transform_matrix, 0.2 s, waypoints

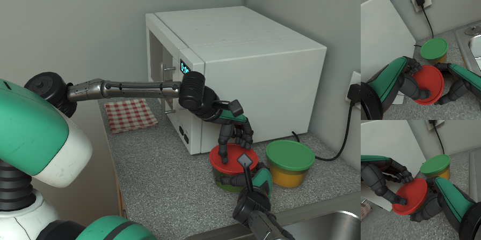R 514 -274 43, 52 74 -42, 82 -57 0, 88, tips 14 -4 124, 20 100 125, 4 98 125, -13 93 122, -28 94 107. L 533 -259 92, -4 -17 -98, -94 35 -3, 66, tips 16 -6 124, 21 -87 125, 5 -87 125, -12 -88 121, -27 -90 109. Camera -150 -443 603, 77 38 -52, 45 -89 1
right matrix: 0.242 0.820 0.518 0.514 0.345 -0.572 0.744 -0.274 0.907 -0.001 -0.422 0.043; gripper: 0.088; thumb: 0.014 -0.004 0.124; index: 0.020 0.100 0.125; middle: 0.004 0.098 0.125; ring: -0.013 0.093 0.122; little: -0.028 0.094 0.107
left matrix: -0.351 -0.936 -0.036 0.533 -0.920 0.352 -0.174 -0.259 0.175 -0.028 -0.984 0.092; gripper: 0.066; thumb: 0.016 -0.006 0.124; index: 0.021 -0.087 0.125; middle: 0.005 -0.087 0.125; ring: -0.012 -0.088 0.121; little: -0.027 -0.090 0.109

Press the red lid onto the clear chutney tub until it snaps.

right matrix: 0.235 0.827 0.511 0.515 0.347 -0.562 0.751 -0.275 0.908 0.000 -0.419 0.044; gripper: 0.074; thumb: 0.016 0.002 0.125; index: 0.021 0.094 0.125; middle: 0.004 0.097 0.125; little: -0.027 0.094 0.108
left matrix: -0.350 -0.936 -0.045 0.533 -0.922 0.352 -0.160 -0.259 0.165 -0.014 -0.986 0.076; gripper: 0.065; thumb: 0.015 -0.007 0.124; middle: 0.004 -0.088 0.125; ring: -0.013 -0.088 0.121; little: -0.027 -0.091 0.109
